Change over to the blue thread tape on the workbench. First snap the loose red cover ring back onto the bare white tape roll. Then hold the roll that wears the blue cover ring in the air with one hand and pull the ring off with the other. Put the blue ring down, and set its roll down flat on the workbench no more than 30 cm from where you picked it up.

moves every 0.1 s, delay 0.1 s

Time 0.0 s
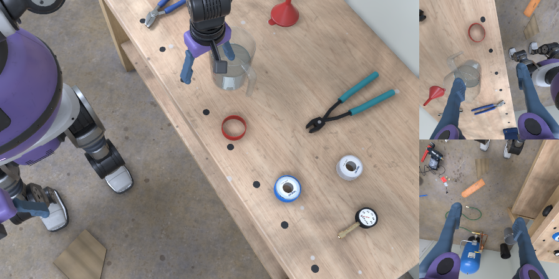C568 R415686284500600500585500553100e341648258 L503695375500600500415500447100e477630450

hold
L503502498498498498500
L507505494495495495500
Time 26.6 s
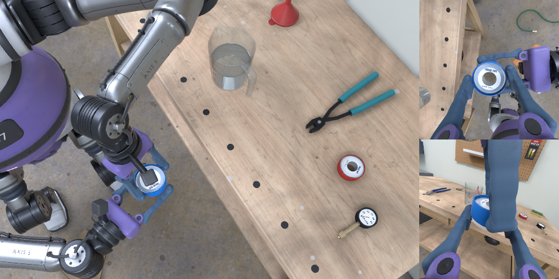C568 R477707314564500577577500436057e363713283 L474699310526595482443500418063e494649393

L501485501
L507483504
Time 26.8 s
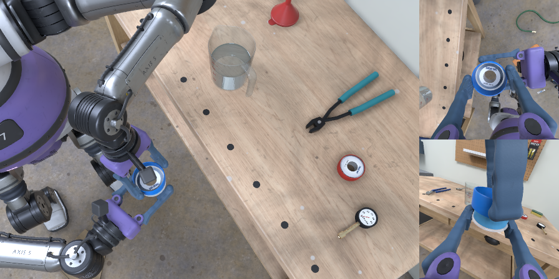C568 R477707314564500577577500436057e363713283 L474696310526595482443500418063e494649393

L515483509500498500500e500497513
L529490517500496500500e502502523
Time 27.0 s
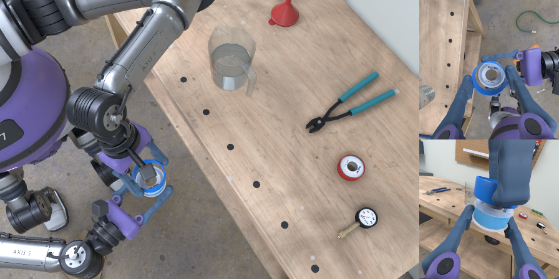C568 R477707314564500577577500436057e363714283 L476692312526595482444500417063e494648396

L541498525501495500500e505511532
L546501528501495500500e505516534
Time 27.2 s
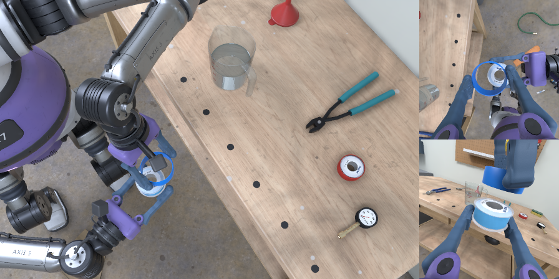C568 R477707314564500577577500436057e362714283 L484690316526595483446500416063e495650403

L547502528500495500500e503516532
L547501528500495500500e502516530
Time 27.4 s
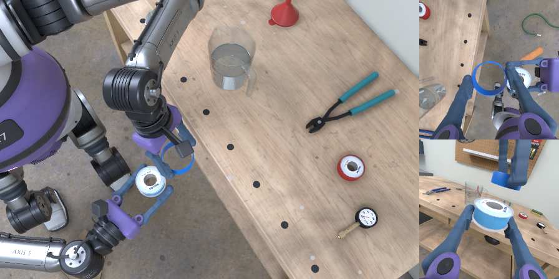C568 R477707314564500577577500436057e362714283 L491690321526595484449500414063e495652406

L546501529500494499500e500514528
L546502529500494499500
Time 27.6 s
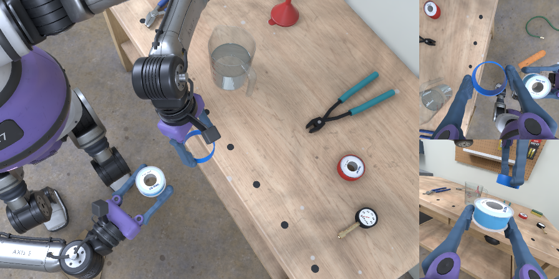C568 R477707314564500577577500436057e362713283 L504691329527595485453499412063e496657416

L546504527501495500500
L543513525501495500500
